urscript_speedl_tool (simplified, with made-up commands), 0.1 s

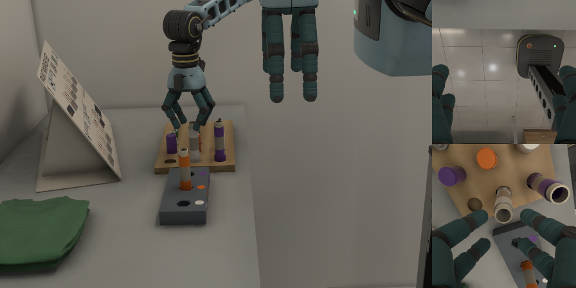R -79 437 1259, 0 100 0, 93 0 -37, 33, tips 18 -24 131, 19 25 131, -19 24 131, -19 -24 131. L 80 183 686, 0 100 0, 2 0 100, 112, tips 19 66 131, 19 -66 131, -19 -66 131, -19 66 131. Base. Camera 560, -2 37 93, 100 4 0

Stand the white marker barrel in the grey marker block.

right: speedl(in_tool([0.003, -0.001, 0.033, 0.00, 0.00, 0.00]), a=5)
right: rq_move(180)
right: set_thumb([0.000, 0.000, 0.000])
right: set_index([0.000, 0.000, 0.000])
right: set_middle([0.000, 0.000, 0.000])
right: set_ring([0.000, 0.000, 0.000])
left: speedl(in_tool([0.000, 0.000, 0.000, 0.00, 0.00, 0.00]), a=5)
left: rq_move(0)
left: set_thumb([0.000, 0.000, 0.000])
left: set_index([0.000, 0.000, 0.000])
left: set_middle([0.000, 0.000, 0.000])
left: set_ring([0.000, 0.000, 0.000])
set_base([0.000, 0.000, 0.00])
